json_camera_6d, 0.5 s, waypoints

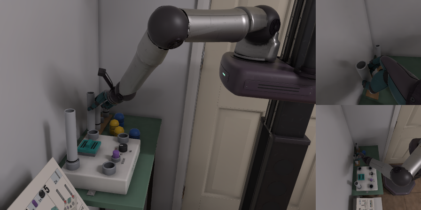R -274 5 1076, -79 53 30, 10 -37 92, 25, tips 15 25 124, 23 65 125, 6 65 124, -10 40 62, -21 39 56. Base. Camera 584, 8 -92 -38
{"arm": {"position": [-0.274, 0.005, 1.076], "rotation": [-0.606, -0.758, -0.240, 0.102, -0.373, 0.922], "gripper": 0.025, "thumb": [0.015, 0.025, 0.124], "index": [0.023, 0.065, 0.125], "middle": [0.006, 0.065, 0.124], "ring": [-0.010, 0.040, 0.062], "little": [-0.021, 0.039, 0.056]}, "base": [0.000, 0.000, 0.000]}

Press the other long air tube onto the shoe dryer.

{"arm": {"position": [-0.259, -0.047, 1.024], "rotation": [-0.611, -0.735, -0.294, 0.016, -0.382, 0.924], "gripper": 0.010, "thumb": [0.018, 0.050, 0.116], "index": [0.022, 0.052, 0.121], "middle": [0.005, 0.054, 0.121], "ring": [-0.009, 0.041, 0.057], "little": [-0.021, 0.041, 0.053]}, "base": [0.000, 0.000, 0.000]}
